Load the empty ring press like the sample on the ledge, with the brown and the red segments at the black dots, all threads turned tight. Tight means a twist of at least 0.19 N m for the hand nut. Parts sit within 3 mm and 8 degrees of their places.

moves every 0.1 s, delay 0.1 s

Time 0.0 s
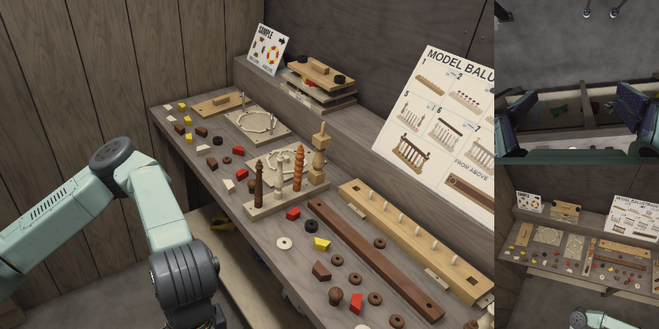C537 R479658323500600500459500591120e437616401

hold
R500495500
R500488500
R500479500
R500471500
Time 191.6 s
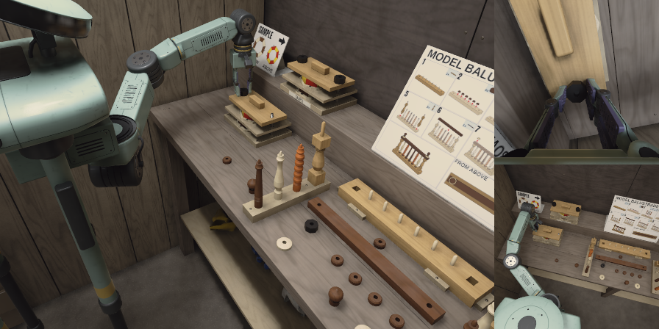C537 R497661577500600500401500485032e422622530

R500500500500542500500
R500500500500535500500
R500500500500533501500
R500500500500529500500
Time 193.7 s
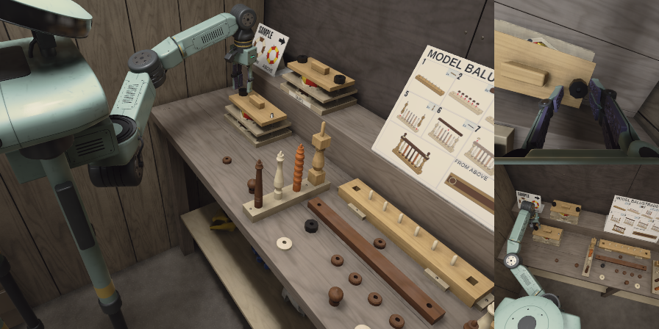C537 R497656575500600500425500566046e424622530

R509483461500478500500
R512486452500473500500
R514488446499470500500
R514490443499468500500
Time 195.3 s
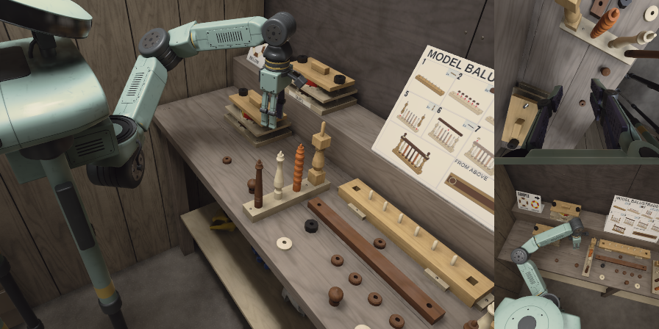C537 R519639487499600500443500418048e438602519

R514493442499468500500e535495483
R514496444499469500500e536497481
R514499446500470500500e538502481
R515505452500472499500e536505482
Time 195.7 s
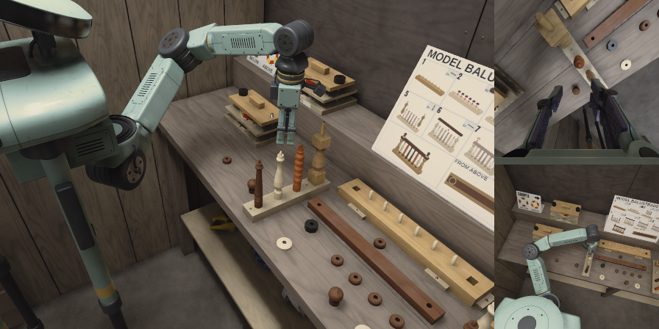C537 R525636460499600500492500400048e454600512

R516513460500475499500e529504483
R515524468499478500500e527512488
R516536472499477500500e525516491
R516546474500474500500e524519492
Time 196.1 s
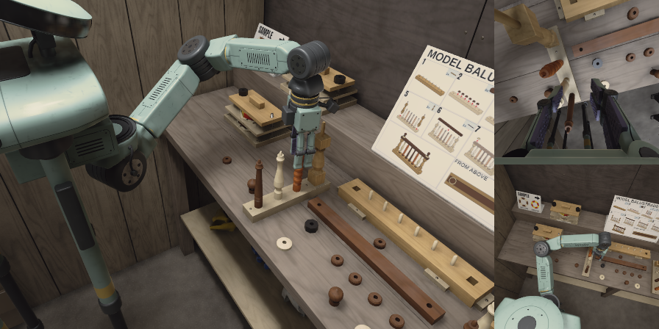C537 R532643444499600500528500404048e467603505

R515550476500473499500e524526494
R513550478500474499500e521524494
R512547481499477499500e517518493
R509537486500482499500e512512494
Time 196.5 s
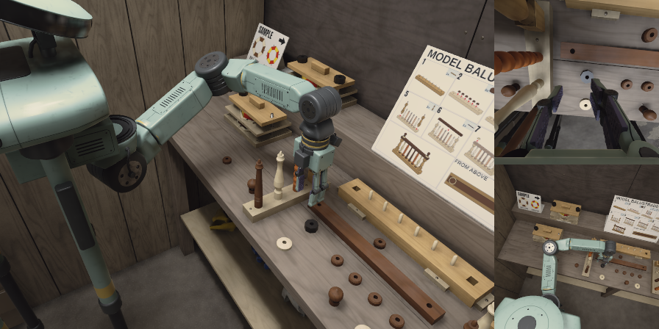C537 R538664434499600500561501421048e478612501

R507529489500485499500
R505520492499490499500
R503511496499494500500
R501505499
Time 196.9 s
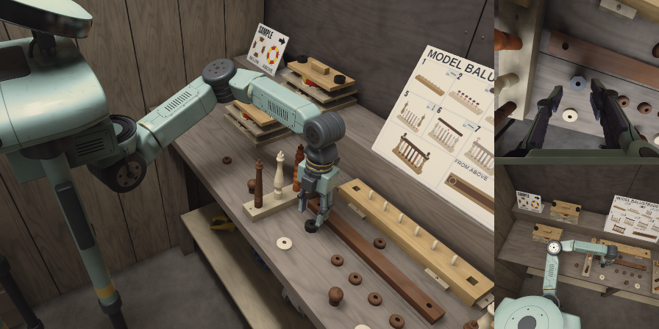C537 R541675429500600500575500434048e483616498

hold
R500500500
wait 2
R501507500501498499500
R502513500501497499500
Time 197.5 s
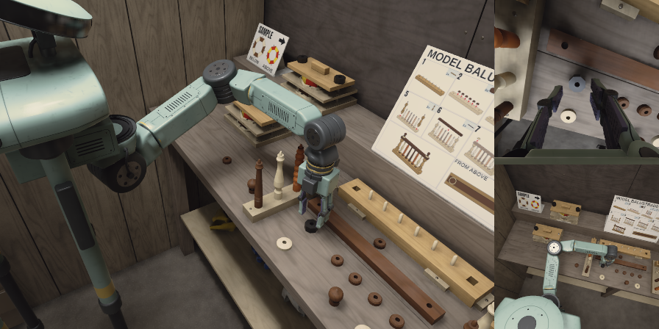C537 R541676429499600500576500435048e483617498

R501516500
R500516500
R500513500
R500508500500500500460
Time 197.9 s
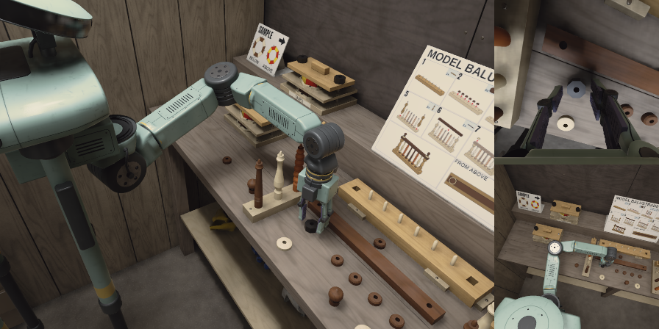C537 R541682429500600501578500437048e484619498

R500504500500500500460
R500502500500500500460
R500501500500500500460
R500500500500500500463
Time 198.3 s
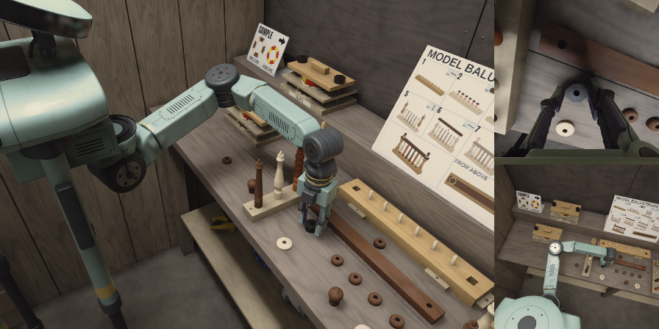C537 R541684429500600501578500437037e484620499

hold
hold
hold
hold
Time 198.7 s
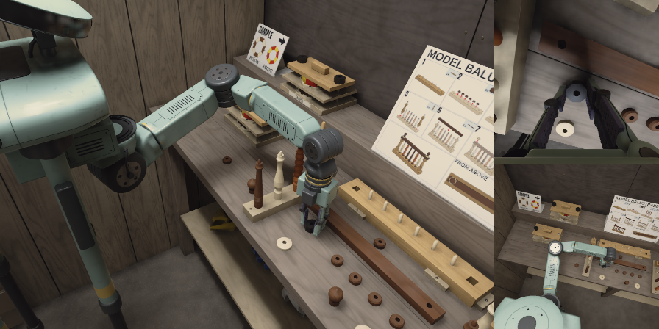C537 R541684429500600501578500437033e484620499

R500493500
R500484501500499500500
R500473504500496500500
R499465508500493500500
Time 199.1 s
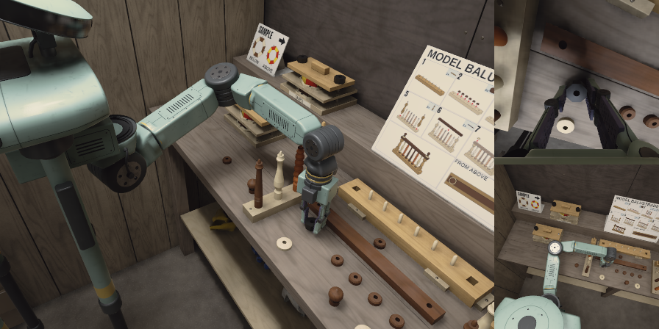C537 R541682429500600501578500437032e484619498

R499457514500488500500e490488505
R498451519500483500500e490492507
R498449523500480500500e486486506
R497449525500479500500
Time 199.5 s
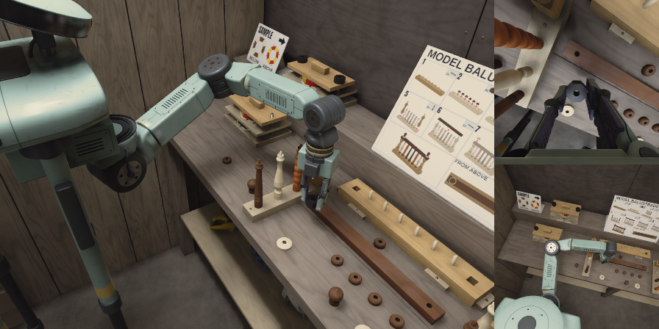C537 R541663435501600500588499452032e479613500

R497450526500478501500
R496453527500478501500
R496461528500480500500
R494472529500481500500e483489507
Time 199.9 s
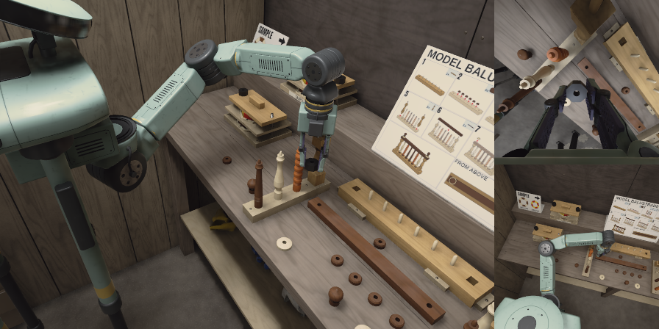C537 R539642446500600500598500482032e471603501

R492483535500481501500e486504515
R489493543500480501500e482509520
R488502550500479500500e474506522
R487506552501477500500e469504522
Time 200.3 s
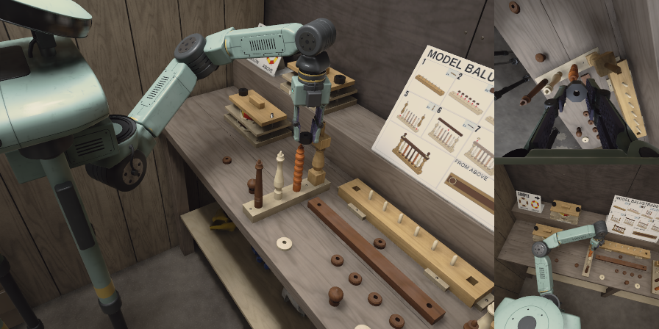C537 R537634458501600499600500507032e464602507

R487511553501476500500
R488515553500477501500
R490516555500476501500
R491516554500476500500
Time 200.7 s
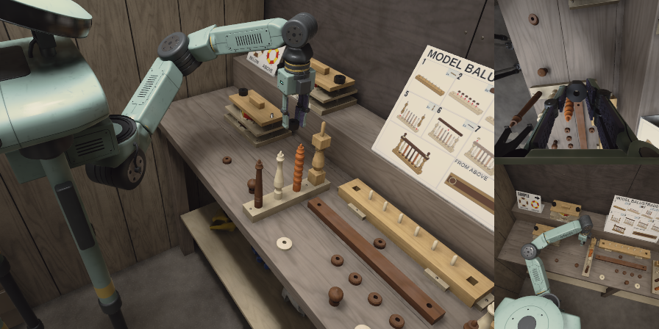C537 R530638483500600500590500544032e450604516

R491517553501476500500
R490518554501476500500
R490517553500476500500
R491516553500476500500e483510509
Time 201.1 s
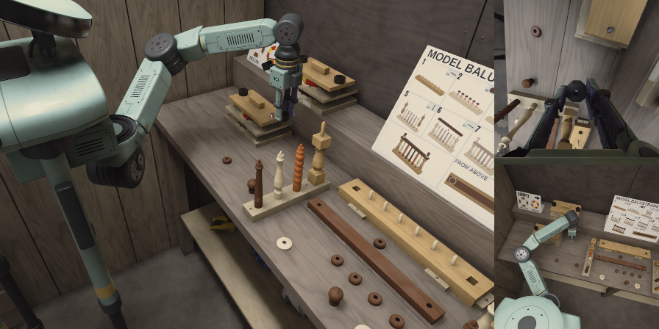C537 R527644504500600500572500570032e440607521

R492515549501478500500e487509507
R493514542501481500500e490508505
R494511533501485500500
R495508526501488500500
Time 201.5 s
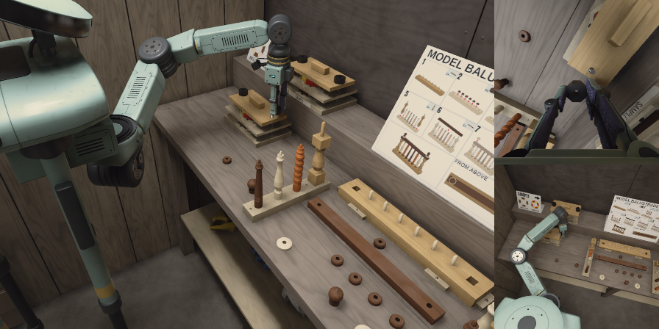C537 R523652527500600500541500591032e435611524

R497505517500492500500
R499503508500496499500
R500501503
hold
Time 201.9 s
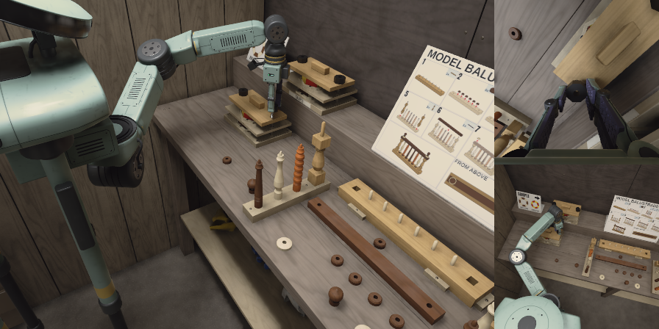C537 R521655535500600500529500596032e433612525

R500500500
hold
hold
R499504500500500501500
R499508500500499501500
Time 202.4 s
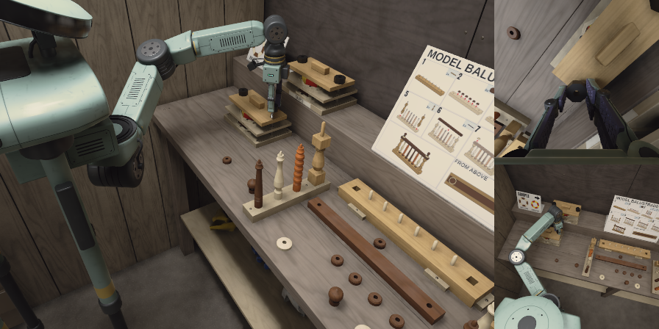C537 R521655536501600500529500596032e433612525

R499508500
R500506500
R500505500
R500505500
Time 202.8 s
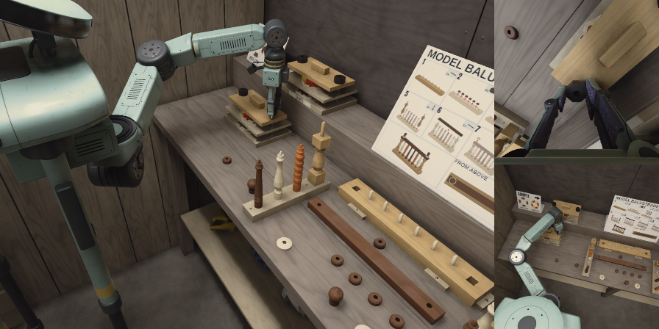C537 R521658536500600500528500596032e433613526

R500505500
R500504500
hold
R500502500
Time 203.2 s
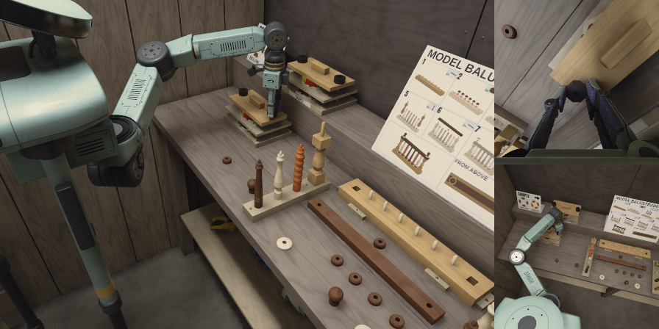C537 R521660536500600500528500596032e433614526

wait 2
R500501500500513500500
R500501500500528500500
R500501500500543500500
R500501500500553500500
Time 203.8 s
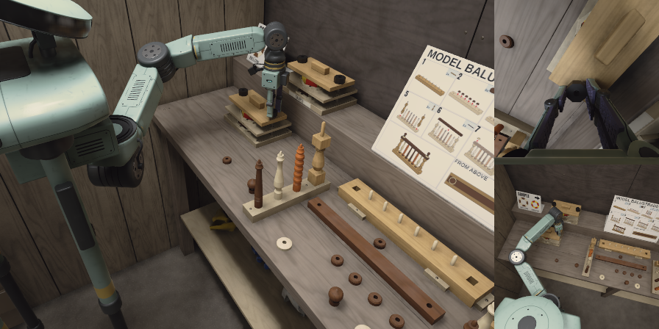C537 R521660536500600500546500589032e433615526

R500501500500558500500
R500501500500559500500
R500501500500558500500
R500501500500558500500
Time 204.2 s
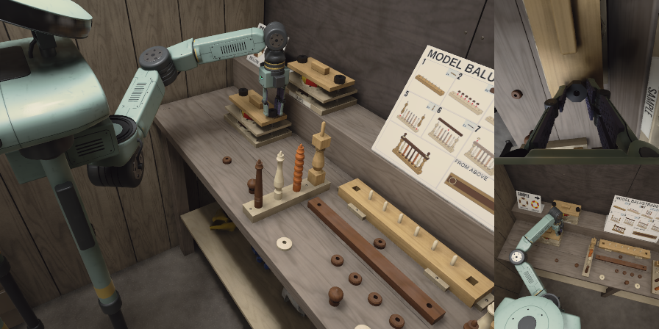C537 R521660536500600500593500537032e433619527

R500501500500559500500e501499500
R500501500500559500500
R500501500500560500500
R500501500499559501500e501501500
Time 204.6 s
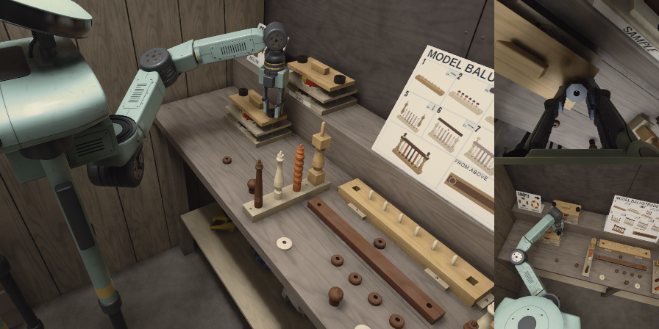C537 R521660536500600500583500445032e433620528

R500501500500559501500e500496499
R500501500500559500500
R500501500500559500500
R500501500500560501500e500498499
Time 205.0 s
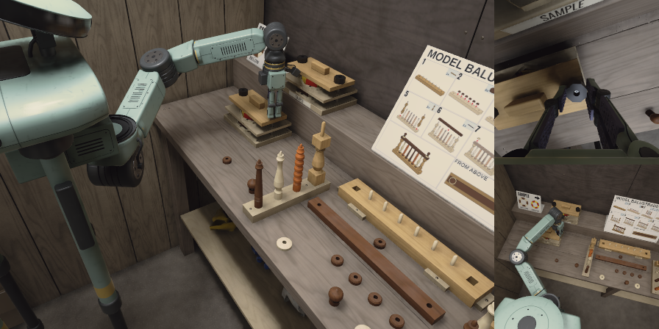C537 R521660536500600500523500403032e434620528

R500501499500559501500
R500501499500559500500e500500500
R500501500500559500500
R500501500500559500500e500497499
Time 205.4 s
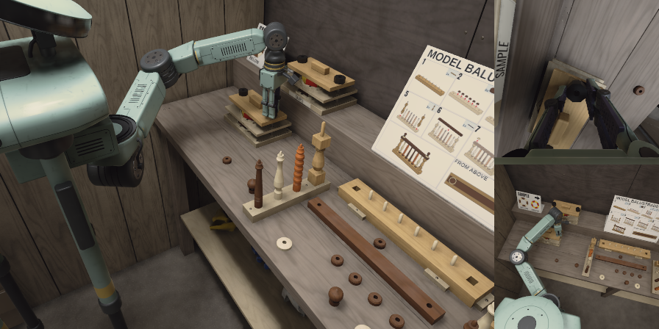C537 R521660535500600500433500426032e434621528

R500501500500560501500
R500501500500559501500
R500501500500559500500e501503501
R500501500500559500500e499494499
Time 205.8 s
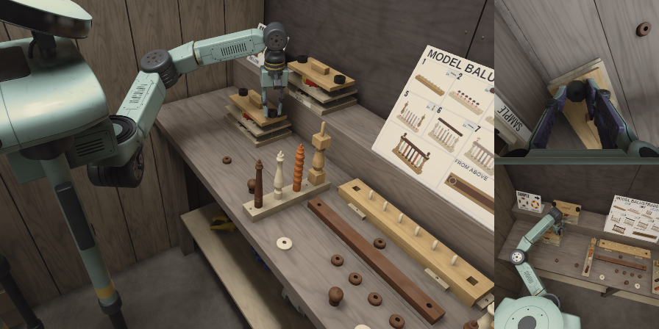C537 R521660535500600500400500503032e434621528

R500501500500559501500
R500501500500558501500
R500501500500548500500
R500501500500536500500
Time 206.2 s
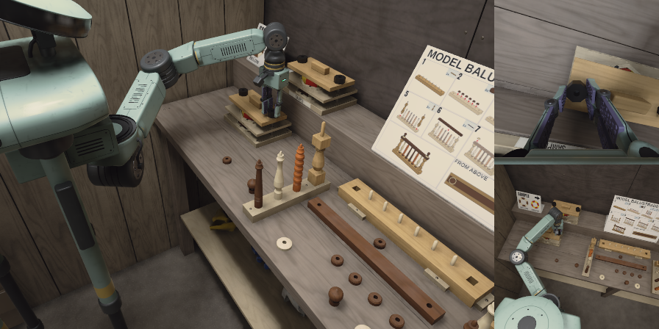C537 R521660535500600500437500578032e434621528

R500501500500520501500
hold
R500501500500501500500
hold
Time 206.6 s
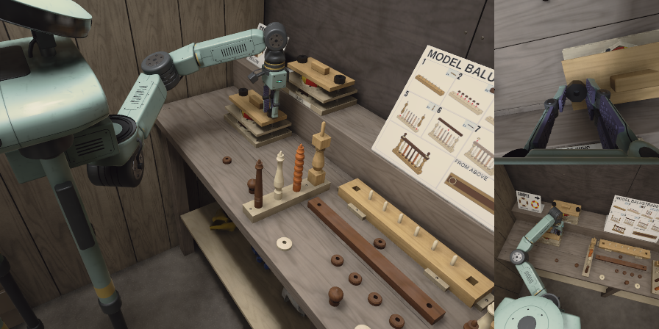C537 R521660536500600500467500594032e434623529

R500501500500500500512
hold
hold
hold
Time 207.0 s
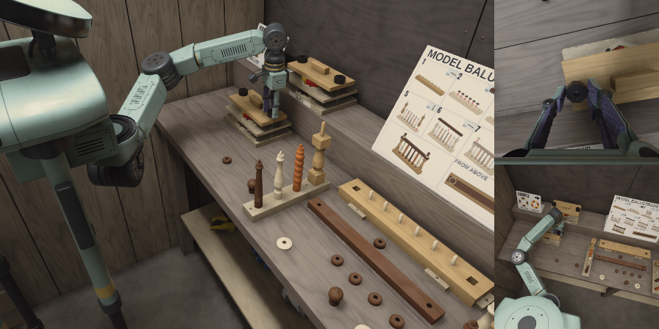C537 R521660536500600500467500595041e434623529

R500499500500497500500
R500499500500487500500
R500500500500474500500
R500500500500459500500
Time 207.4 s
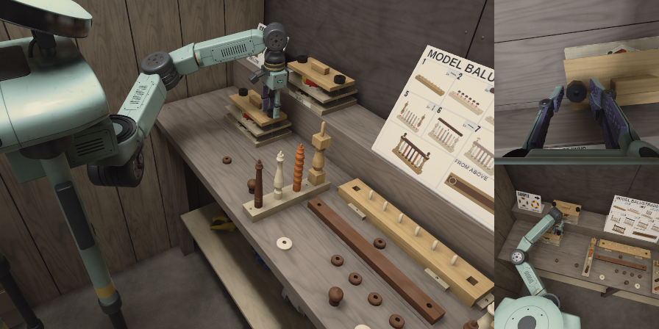C537 R521660536500600500460500592045e434623529

R500500500500449500500
R500500500500443500500
R500500500500442500500e498487496
R500500500500444500500
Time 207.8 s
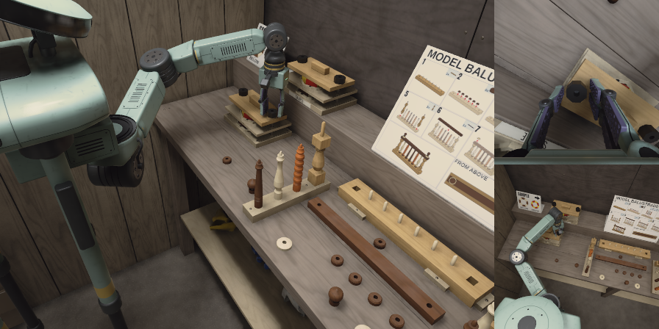C537 R521660535500600500406500535045e433620528

R500500500500442500500
R500500500500442500500
R500499500500444500500
R500500500500443500500
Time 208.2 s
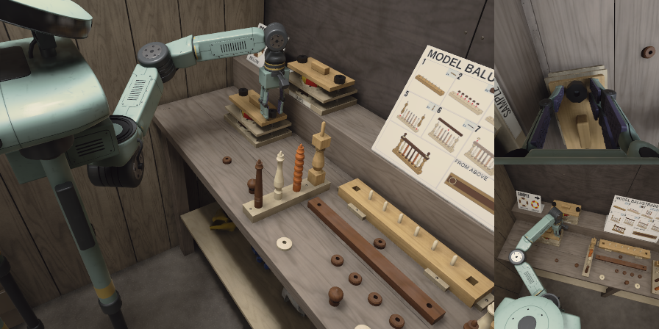C537 R521660535500600500412500453045e433615526

R500500501501444500500
R500500500500443500500e499494498
R500499500500443500500e499499500
R500500500500443500500
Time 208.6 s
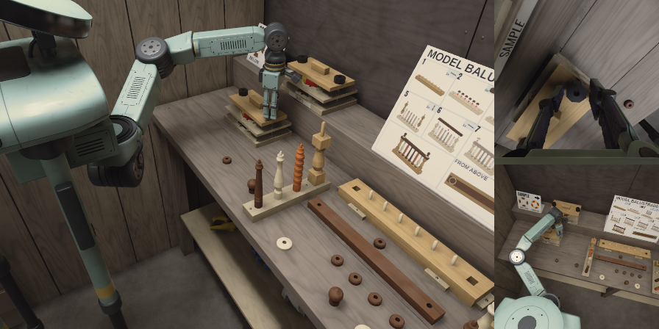C537 R521660535500600500475500403045e432611525

R500501500500443500500e500502501
R500500500501443500500
R500500500500443500500e499498499
R500499500500443500500e500503501
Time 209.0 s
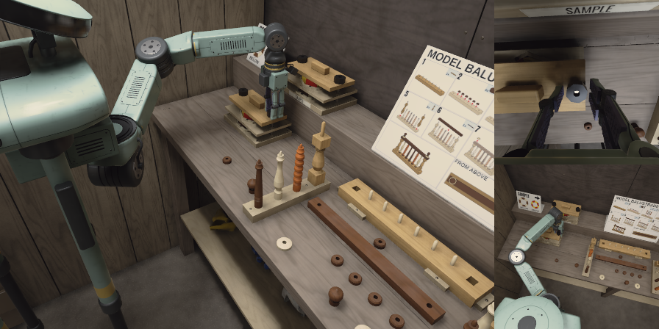C537 R521660536500600500546500411045e432610525

R499500500500442500500
R500501500500442500500e500501501
R500500500501443500500e500502501
R500500500500443500500
